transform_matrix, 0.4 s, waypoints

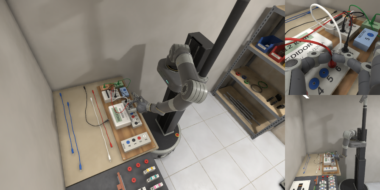R 402 2 937, 62 -67 -41, -76 -65 -8, 0, tips 0 -15 157, 30 107 171, 0 8 159, -30 105 172. Base. Camera 702 679 1952, -34 -55 -76, -91 40 11
matrix: 0.215 -0.757 0.617 0.402 -0.360 -0.649 -0.671 0.002 0.908 -0.078 -0.411 0.937; gripper: 0.000; thumb: 0.000 -0.015 0.157; index: 0.030 0.107 0.171; middle: 0.000 0.008 0.159; ring: -0.030 0.105 0.172
base: 0.000 0.000 0.000

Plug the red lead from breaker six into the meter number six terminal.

matrix: 0.225 -0.757 0.613 0.403 -0.363 -0.649 -0.668 0.001 0.904 -0.073 -0.421 0.937; gripper: 0.019; thumb: 0.000 -0.024 0.158; index: 0.030 0.118 0.163; middle: 0.000 0.022 0.160; ring: -0.030 0.120 0.161
